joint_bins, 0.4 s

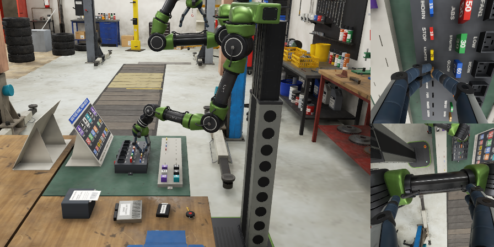R joints 0 78 130 0 111 0, 258 -223 1500, 0 0 -100, 100 0 0, 126, tips 0 -75 146, 12 74 147, -12 74 147. L joints -27 9 87 -15 -61 -156, 536 12 850, -5 1 -100, 99 -11 -5, 0, tips 0 8 145, 12 -9 146, -12 -8 146. Torso joints 701. Base. Camera 358 1816 1647, -3 -94 -33, -100 2 2

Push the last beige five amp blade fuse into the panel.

128 128 128 128 128 128 255 128 128 128 128 128 128 128 128 128 128 128 122 127 134 130 0 128 123 125 128 133 126 128 132 126 128 128 128 128
